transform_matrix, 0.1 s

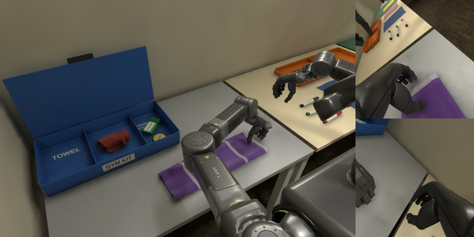R 535 -368 162, 0 0 -100, 99 17 0, 30, tips 15 24 124, 21 69 125, 4 70 125, -12 70 121, -27 72 109. L 485 -205 31, -1 9 -100, -7 99 9, 56, tips 15 -12 124, 21 -82 125, 4 -82 125, -13 -82 121, -28 -85 109. Base. Camera -29 429 777, 69 -35 -64, -47 -88 -3
right matrix: -0.169 0.986 -0.001 0.535 0.986 0.169 0.004 -0.368 0.004 -0.001 -1.000 0.162; gripper: 0.030; thumb: 0.015 0.024 0.124; index: 0.021 0.069 0.125; middle: 0.004 0.070 0.125; ring: -0.012 0.070 0.121; little: -0.027 0.072 0.109
left matrix: -0.998 -0.067 -0.006 0.485 -0.067 0.993 0.093 -0.205 0.000 0.093 -0.996 0.031; gripper: 0.056; thumb: 0.015 -0.012 0.124; index: 0.021 -0.082 0.125; middle: 0.004 -0.082 0.125; ring: -0.013 -0.082 0.121; little: -0.028 -0.085 0.109
base: 0.000 0.000 0.000

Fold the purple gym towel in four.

right matrix: -0.169 0.986 -0.001 0.535 0.986 0.169 0.004 -0.368 0.004 0.000 -1.000 0.162; index: 0.021 0.068 0.125
left matrix: -0.998 -0.067 -0.005 0.485 -0.067 0.993 0.093 -0.204 -0.002 0.093 -0.996 0.015; gripper: 0.048; thumb: 0.015 -0.016 0.124; index: 0.021 -0.078 0.125; middle: 0.004 -0.078 0.125; ring: -0.013 -0.078 0.121; little: -0.028 -0.080 0.109
